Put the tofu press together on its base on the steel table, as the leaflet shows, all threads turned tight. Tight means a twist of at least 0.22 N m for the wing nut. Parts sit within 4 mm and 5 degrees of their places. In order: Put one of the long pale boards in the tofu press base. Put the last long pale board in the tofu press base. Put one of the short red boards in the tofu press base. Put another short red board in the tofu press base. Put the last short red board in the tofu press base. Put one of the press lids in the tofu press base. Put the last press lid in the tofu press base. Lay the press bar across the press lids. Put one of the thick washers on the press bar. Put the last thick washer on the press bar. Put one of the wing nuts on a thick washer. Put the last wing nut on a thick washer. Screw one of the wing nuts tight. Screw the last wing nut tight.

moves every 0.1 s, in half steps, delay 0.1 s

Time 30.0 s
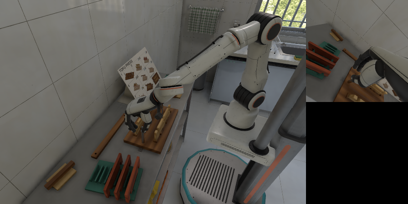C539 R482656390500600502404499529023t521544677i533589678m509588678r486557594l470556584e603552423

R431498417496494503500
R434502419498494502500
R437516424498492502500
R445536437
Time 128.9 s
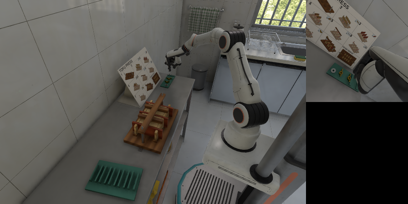C539 R535671567491599504407490536000t530564619i524572678m509562605r486557594l469555585e597578462

Rt492428549i498570497l501501500
Rt496437521
Rt499464501i501527494
Rt500486497l501500500
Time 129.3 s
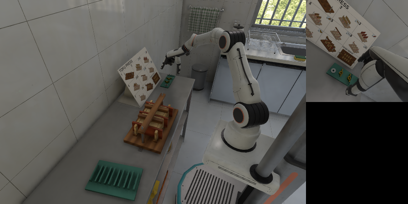C539 R535671567491599504407490536088t522493677i521642678m509562605r486557594l469555585e597578462

hold
hold
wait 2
R499498496t500510501i500496501
R499500494500498500500t500516502i500490502
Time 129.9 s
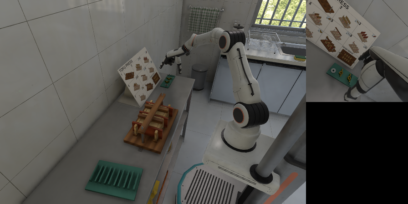C539 R535671567491599504407490536099t522484675i522649676m509562605r486557594l470555585e597578462

R499502492t500517501i500490501
R499504492500496500500t499513500i499488500
R499504492500496498500t499512500i499488500
R498504490500496498500t500513500i500487500
